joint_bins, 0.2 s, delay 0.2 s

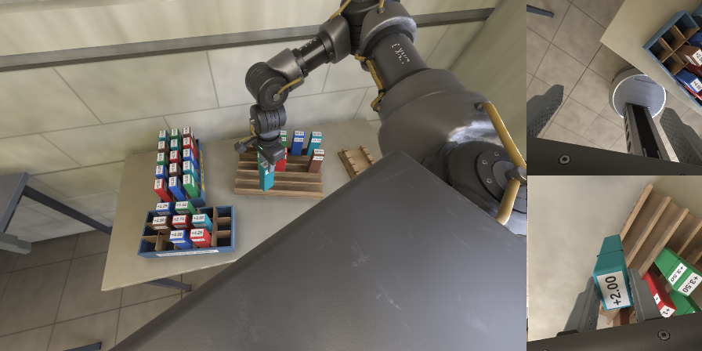R joints 98 39 -121 121 -65 -7 75, 428 -276 1063, 0 0 -100, 100 7 0, 31. L joints 127 48 -122 126 -74 18 164, 431 330 1237, 0 0 -100, 0 -100 0, 110. Torso joints 936. Base. Head -35 57. Camera 108 -39 1618, 44 -31 -84, -57 -82 0

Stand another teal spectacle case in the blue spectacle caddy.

130 116 127 128 130 130 79 57 128 128 128 129 128 127 129 255 129 128 128 128 128 128
